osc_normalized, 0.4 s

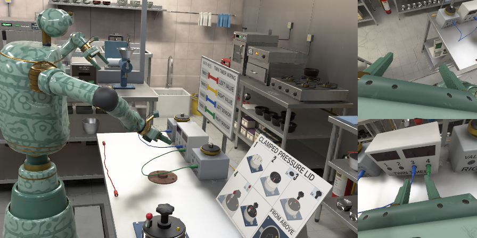R 587 -214 93, 84 17 -52, 20 -98 -1, 34. L 344 478 319, 69 -26 -68, -46 -88 -14, 110. Base. Camera 171 -1813 708, 27 92 -29, 96 -26 7

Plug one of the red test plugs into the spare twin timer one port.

[-0.366, 0.196, 0.019, 0.001, -0.030, 0.472, 0.39, 0.000, 0.000, 0.000, 0.000, 0.000, 0.000, -1.00, 0.000, 0.000, 0.000]
